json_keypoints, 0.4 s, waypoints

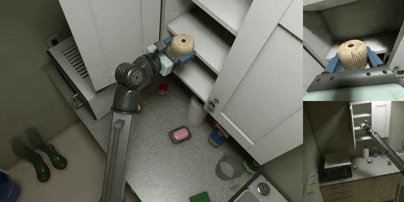R 1049 -229 713, 70 -69 -20, -70 -71 0, 72. Camera 529 -176 1354, 44 4 -90, 10 -99 1
{"arm": {"points": [965.6, -146.8, 737.8, 1081.5, -196.6, 713.6, 1017.1, -261.8, 713.2]}}

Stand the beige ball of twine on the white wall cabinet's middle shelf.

{"arm": {"points": [1024.0, -203.0, 733.6, 1136.4, -256.3, 709.4, 1079.1, -314.5, 709.1]}}
